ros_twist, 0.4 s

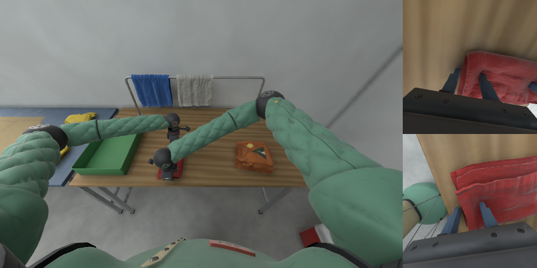R 499 169 22, 12 0 -99, 99 1 12, 44. L 701 167 22, -12 0 -99, -99 0 12, 45. Base. Head 0 46. Camera 145 4 729, 69 0 -73, 0 -100 0

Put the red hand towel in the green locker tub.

right_twist: {linear: {x: 0.001, y: 0.002, z: -0.006}, angular: {x: 0.00, y: 0.00, z: 0.00}}
right_gripper: {position: 0.044}
left_twist: {linear: {x: -0.001, y: 0.000, z: -0.007}, angular: {x: 0.00, y: 0.00, z: 0.00}}
left_gripper: {position: 0.044}
cmd_vel: {linear: {x: 0.000, y: 0.000}, angular: {z: 0.000}}
head: {pan: 0.00, tilt: 0.00}
